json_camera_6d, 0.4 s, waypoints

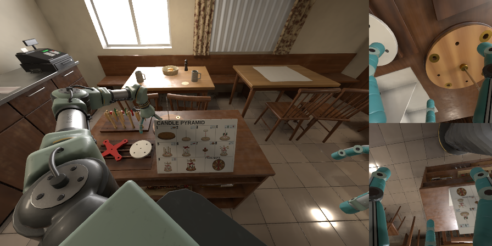R 390 139 259, 0 74 67, -80 -40 44, 142, tips 0 -82 147, 71 41 147, -71 41 147. L -206 9 806, 14 70 70, -23 -66 71, 142, tips 0 90 141, 77 -44 142, -75 -43 143. Base. Head 37 42. Camera 669, 0 -74 -68
{"right": {"position": [0.390, 0.139, 0.259], "rotation": [-0.595, 0.542, -0.593, -0.804, -0.401, 0.440], "gripper": 0.142, "thumb": [0.000, -0.082, 0.147], "index": [0.071, 0.041, 0.147], "middle": [-0.071, 0.041, 0.147]}, "left": {"position": [-0.206, 0.009, 0.806], "rotation": [-0.964, 0.257, -0.073, -0.230, -0.661, 0.714], "gripper": 0.142, "thumb": [0.000, 0.090, 0.141], "index": [0.077, -0.044, 0.142], "middle": [-0.075, -0.043, 0.143]}, "base": [0.000, 0.000, 0.000], "head": [0.637, 0.738]}

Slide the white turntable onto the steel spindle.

{"right": {"position": [0.391, 0.139, 0.259], "rotation": [-0.595, 0.543, -0.592, -0.803, -0.402, 0.439], "gripper": 0.142, "thumb": [0.000, -0.082, 0.147], "index": [0.071, 0.041, 0.147], "middle": [-0.071, 0.041, 0.147]}, "left": {"position": [-0.280, 0.085, 0.770], "rotation": [-0.874, 0.349, -0.338, -0.481, -0.523, 0.703], "gripper": 0.142, "thumb": [0.000, 0.092, 0.141], "index": [0.080, -0.046, 0.141], "middle": [-0.079, -0.046, 0.141]}, "base": [0.000, 0.000, 0.000], "head": [0.637, 0.738]}
